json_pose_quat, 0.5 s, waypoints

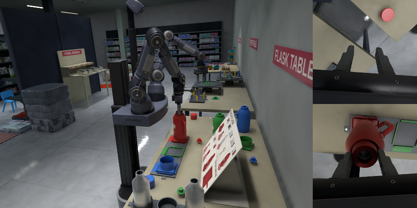R 300 -92 217, 0 0 -100, 17 -99 0, 49. L 389 418 306, 0 0 -100, -82 -57 0, 41. Base. Camera 572 -1365 690, -30 90 -30, 95 30 -6
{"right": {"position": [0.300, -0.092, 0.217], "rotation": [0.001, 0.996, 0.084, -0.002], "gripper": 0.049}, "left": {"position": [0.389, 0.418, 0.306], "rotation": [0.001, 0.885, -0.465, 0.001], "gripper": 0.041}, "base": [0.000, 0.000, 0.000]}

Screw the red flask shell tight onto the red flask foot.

{"right": {"rotation": [0.001, 0.804, 0.595, -0.001], "gripper": 0.039}, "left": {"rotation": [0.000, 0.885, -0.465, 0.001]}}
